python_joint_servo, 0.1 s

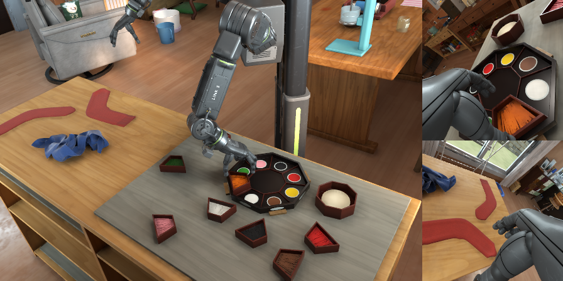R joints 123 26 -112 99 -98 67 -105, 565 -59 1135, 0 0 -100, 100 0 0, 81, tips 13 -10 103, 18 89 104, 3 90 105, -11 90 102, -24 88 86. L joints -27 128 -37 100 125 -65 169, 210 572 929, -2 4 -100, 100 3 -2, 67, tips 13 1 104, 20 -79 105, 6 -79 105, -8 -34 54, -18 -33 50. Torso joints 741. Base. Camera 312 1418 1681, -3 -80 -59, -99 10 -9
right.servo_j([2.146, 0.461, -1.960, 1.725, -1.707, 1.167, -1.837])
right.gripper.move(0.081)
right.move_thumb(0.013, -0.010, 0.103)
right.move_index(0.018, 0.089, 0.104)
right.move_middle(0.003, 0.090, 0.105)
right.move_ring(-0.011, 0.090, 0.102)
right.move_little(-0.024, 0.088, 0.086)
left.servo_j([-0.468, 2.235, -0.650, 1.754, 2.183, -1.134, 2.950])
left.gripper.move(0.067)
left.move_thumb(0.013, 0.001, 0.104)
left.move_index(0.020, -0.079, 0.105)
left.move_middle(0.006, -0.079, 0.105)
left.move_ring(-0.008, -0.034, 0.054)
left.move_little(-0.018, -0.033, 0.050)
torso.move(0.741)
base.move(0.000, 0.000, 0.000)

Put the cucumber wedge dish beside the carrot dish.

right.servo_j([2.145, 0.461, -1.960, 1.724, -1.707, 1.167, -1.839])
left.servo_j([-0.455, 2.319, -0.592, 1.847, 2.100, -1.123, 2.906])
left.move_thumb(0.013, 0.001, 0.105)
left.move_middle(0.006, -0.078, 0.105)
left.move_ring(-0.008, -0.034, 0.056)
left.move_little(-0.017, -0.033, 0.049)
